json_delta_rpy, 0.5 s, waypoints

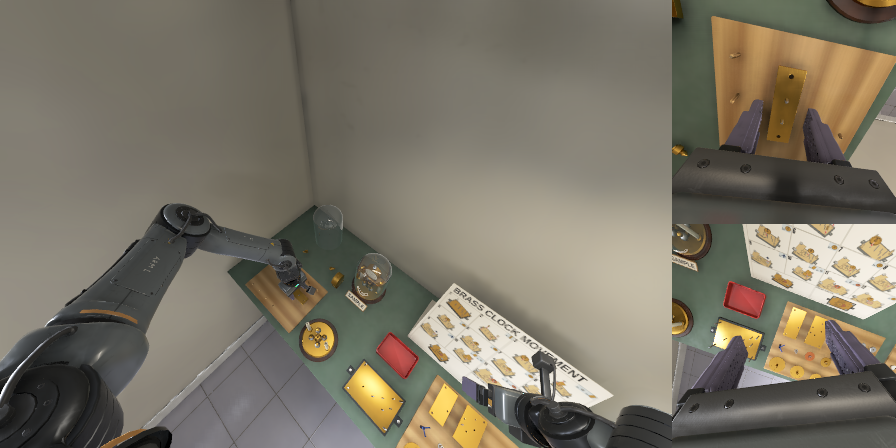R 404 -248 347, 24 9 -97, 35 -94 0, 94. L 405 350 58, 0 0 -100, -99 16 0, 50. Base. Camera 221 40 966, 49 32 -81, 55 -84 0

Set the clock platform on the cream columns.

{"right": {"position": {"x": -0.2, "y": -0.3, "z": 0.0}}, "left": {"position": {"x": -0.8, "y": -1.2, "z": -31.1}}, "base": {"forward": -0.4, "left": -0.3, "turn_left": 0.0}}
